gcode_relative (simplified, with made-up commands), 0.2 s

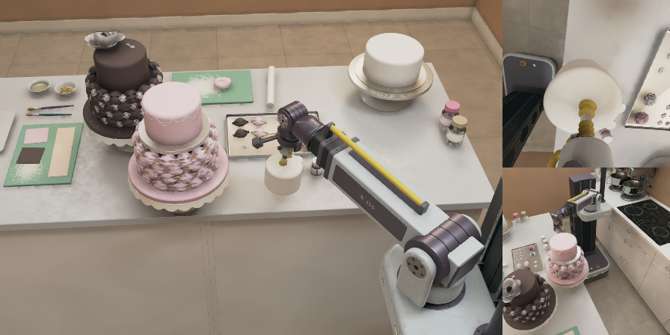R 364 -439 147, 9 -9 -99, 42 -90 12, 0. Camera 537 854 1374, -4 -72 -69, -100 6 0

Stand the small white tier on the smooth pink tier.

G91 G1 X23.6 Y18.2 Z37.8
